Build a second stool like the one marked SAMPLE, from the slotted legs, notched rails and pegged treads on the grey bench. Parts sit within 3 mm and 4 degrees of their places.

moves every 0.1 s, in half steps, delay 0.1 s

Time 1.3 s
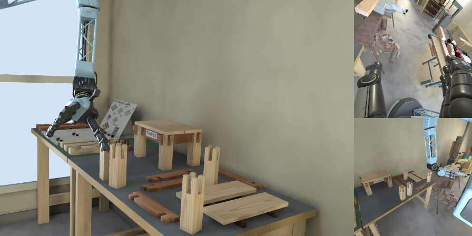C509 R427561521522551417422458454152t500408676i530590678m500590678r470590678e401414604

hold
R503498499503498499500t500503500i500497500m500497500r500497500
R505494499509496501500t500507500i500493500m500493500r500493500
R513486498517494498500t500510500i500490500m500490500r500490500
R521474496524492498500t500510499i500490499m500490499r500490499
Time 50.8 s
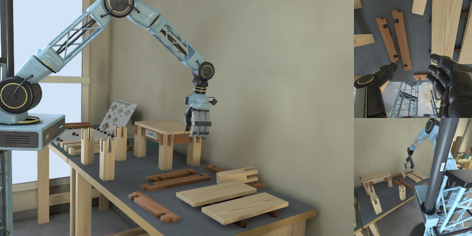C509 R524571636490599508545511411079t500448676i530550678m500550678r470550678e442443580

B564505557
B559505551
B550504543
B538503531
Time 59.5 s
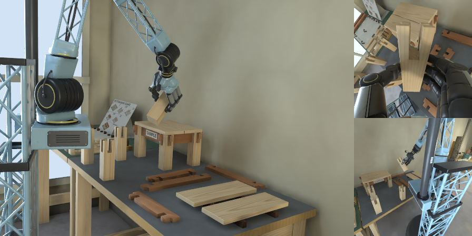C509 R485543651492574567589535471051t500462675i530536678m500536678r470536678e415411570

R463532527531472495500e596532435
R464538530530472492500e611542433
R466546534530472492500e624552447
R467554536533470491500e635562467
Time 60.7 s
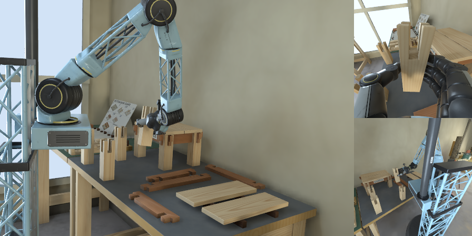C509 R468578672456532584590513542051t500462675i530536678m500536678r470536678e483449566

R490596524515484490500e577602550
R492602521512486491500e575614530
R495600516508488493500
R494594510506492494500
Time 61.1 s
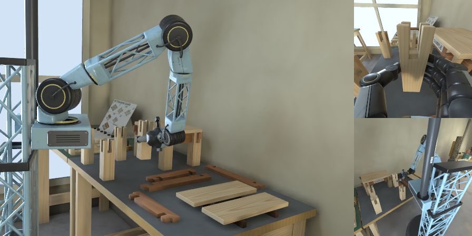C509 R466598677448526582585503553051t500462675i530536678m500536678r470536678e499470577

R496578507
R499556502501500498500
R500530500
R500512500
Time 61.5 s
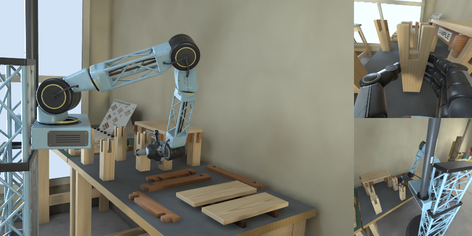C509 R465612678446525581583500555051t500462675i530536678m500536678r470536678e507487579

hold
hold
hold
hold
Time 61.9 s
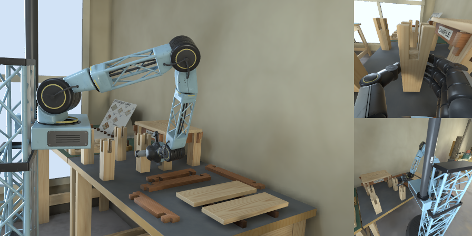C509 R465613678447526581583500555051t500462675i530536678m500536678r470536678e508488579

R500506500502496501500
R498514499502494501500
R500518500
R500516500500498500500
R500512500
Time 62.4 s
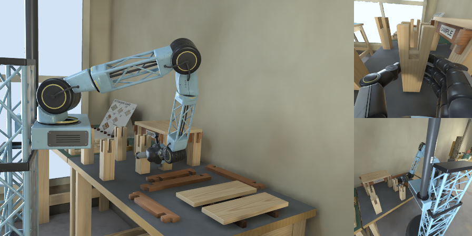C509 R465615678444525579582500557051t500462675i530536678m500536678r470536678e509491580

R498508499
R498504499
hold
hold
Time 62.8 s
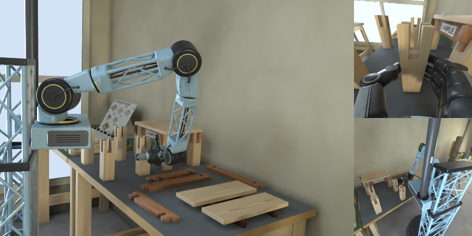C509 R465617678444525579582500558051t500462675i530536678m500536678r470536678e509493581

R501500498500502500500
R499498497500506500500e499500497
R499500497e499500497
hold
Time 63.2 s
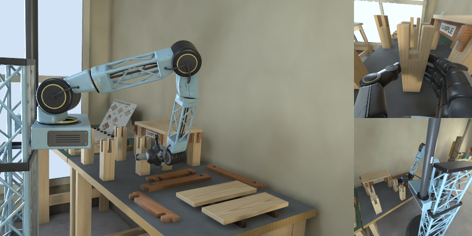C509 R465617678446525580583500556051t500462675i530536678m500536678r470536678e509493580

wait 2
R500502500t500521494i500488497m500488497r500488497
Rt500507498i500496499m500496499r500496499
R500500500t500499500i500501500m500501500r500501500
hold
Ri500501500m500501500r500501500
Rt500499500i500501500m500501500r500501500
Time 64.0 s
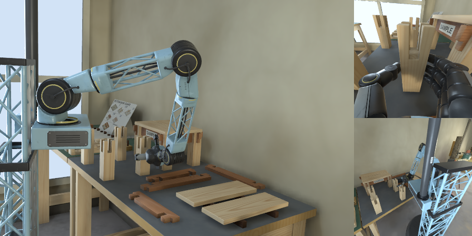C509 R465617678446525581583500555055t500460676i530538678m500538678r470538678e509493580

Rt500498500i500503500m500503500r500503500
Rt500493500i500507500m500507500r500507500
Rt500492500i500506500m500506500r500506500
Rt500495500
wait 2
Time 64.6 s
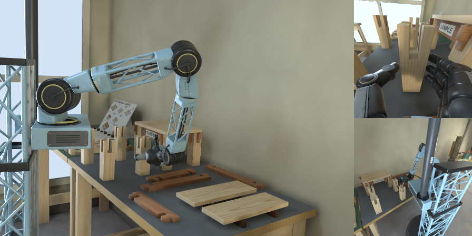C509 R465617678446525581583500555068t500453676i530544678m500544678r470544678e509493580

R501498498
R507492488
R518484473
R533472452
R544462436499498497500
